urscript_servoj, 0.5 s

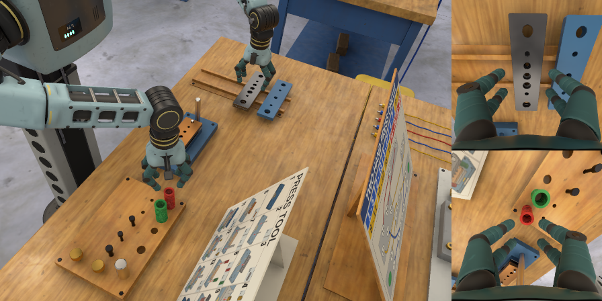R joints 108 42 -121 100 -79 70 15, 487 -193 106, 0 0 -100, -80 -60 0, 36, tips 19 -26 131, 19 26 131, -19 26 131, -19 -26 131. L joints 96 57 -113 91 -87 72 34, 502 315 65, 0 0 -100, 100 1 0, 67, tips 19 41 131, 19 -41 131, -19 -41 131, -19 41 131. Torso joints 743. Camera 791 -629 803, -24 62 -74, 90 43 7
servoj([1.8937, 0.7380, -2.1144, 1.7377, -1.3786, 1.2147, 0.2534]) # right
rq_move(173) # right
set_thumb([0.019, -0.026, 0.131]) # right
set_index([0.019, 0.026, 0.131]) # right
set_middle([-0.019, 0.026, 0.131]) # right
set_ring([-0.019, -0.026, 0.131]) # right
servoj([1.6766, 0.9888, -1.9698, 1.5961, -1.5211, 1.2614, 0.5954]) # left
rq_move(103) # left
set_thumb([0.019, 0.041, 0.131]) # left
set_index([0.019, -0.041, 0.131]) # left
set_middle([-0.019, -0.041, 0.131]) # left
set_ring([-0.019, 0.041, 0.131]) # left
set_torso([0.743])

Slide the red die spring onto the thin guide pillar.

servoj([1.8414, 0.7247, -2.1328, 1.7222, -1.4154, 1.1644, 0.2602]) # right
rq_move(102) # left
set_thumb([0.019, 0.042, 0.131]) # left
set_index([0.019, -0.042, 0.131]) # left
set_middle([-0.019, -0.042, 0.131]) # left
